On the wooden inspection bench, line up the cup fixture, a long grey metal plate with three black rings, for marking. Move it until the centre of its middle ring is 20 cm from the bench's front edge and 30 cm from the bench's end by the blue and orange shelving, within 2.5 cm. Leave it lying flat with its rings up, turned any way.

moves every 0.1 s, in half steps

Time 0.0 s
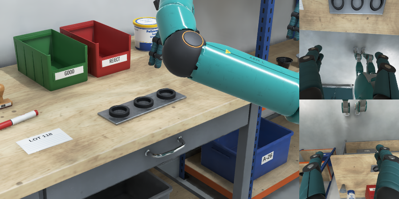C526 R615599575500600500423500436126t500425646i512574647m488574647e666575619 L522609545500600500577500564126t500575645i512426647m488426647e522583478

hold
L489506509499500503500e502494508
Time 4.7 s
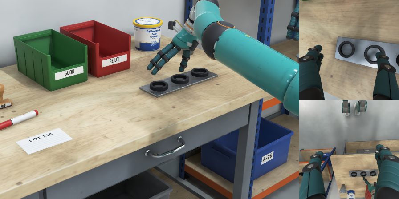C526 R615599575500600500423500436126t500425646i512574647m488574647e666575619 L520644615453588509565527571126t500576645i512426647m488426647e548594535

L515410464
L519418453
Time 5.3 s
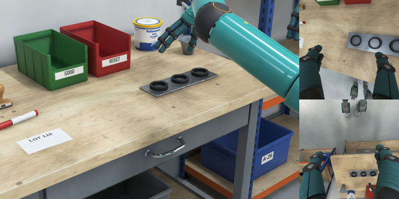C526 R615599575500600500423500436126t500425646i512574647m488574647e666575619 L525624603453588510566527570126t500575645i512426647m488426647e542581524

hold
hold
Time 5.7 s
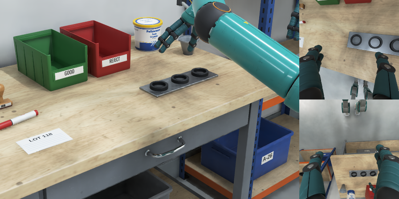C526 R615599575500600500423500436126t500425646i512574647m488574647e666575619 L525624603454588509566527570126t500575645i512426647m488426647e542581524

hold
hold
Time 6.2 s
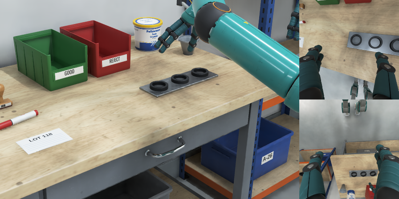C526 R615599575500600500423500436126t500425646i512574647m488574647e666575619 L525624603454588509566527570126t500575645i512426647m488426647e542581524

done
